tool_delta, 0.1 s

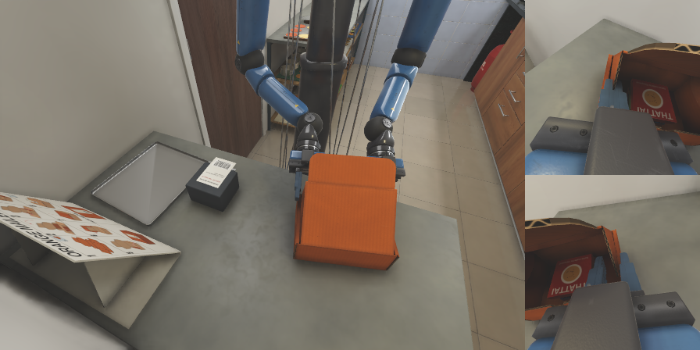R 101 499 392, -15 34 -93, -98 4 17, 25. L 303 500 363, -11 34 -93, -99 -4 10, 2. Base. Camera 610, -1 73 68, 100 2 0

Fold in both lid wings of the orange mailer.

R501501500500500500502 L500500500500500500498 B500500500
